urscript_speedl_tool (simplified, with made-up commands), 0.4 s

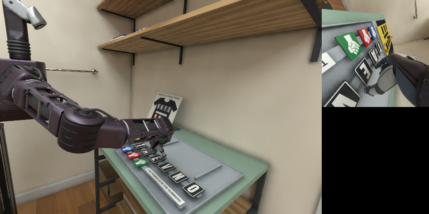R 17 345 623, 36 90 27, -60 0 80, 37, tips 13 5 105, 13 73 106, 5 37 62, -8 34 55, -18 33 50. Camera 1186, 1 21 98, 100 -6 0

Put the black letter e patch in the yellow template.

speedl(in_tool([0.012, 0.001, 0.026, 0.01, 0.00, 0.02]), a=5)
rq_move(138)
set_thumb([0.000, 0.000, 0.000])
set_index([0.000, 0.000, 0.000])
set_middle([0.000, 0.000, 0.000])
set_ring([0.000, 0.000, 0.000])
set_little([0.000, 0.000, 0.000])
